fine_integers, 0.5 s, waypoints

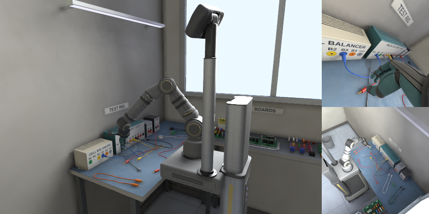R 487 110 103, 6 10 -99, 56 -83 -5, 19, tips 13 24 104, 18 56 106, 3 55 106. Base. Camera -328 995 625, 50 -84 -22, -86 -51 -2
48750,11009,10274,-29277,-8937,-1263,1907,1257,2363,10437,1765,5562,10572,337,5498,10578,0,0,0

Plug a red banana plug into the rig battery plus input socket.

48569,7038,9389,-25071,-17381,-1049,1820,1275,2369,10465,1761,5555,10574,339,5490,10581,10,0,0
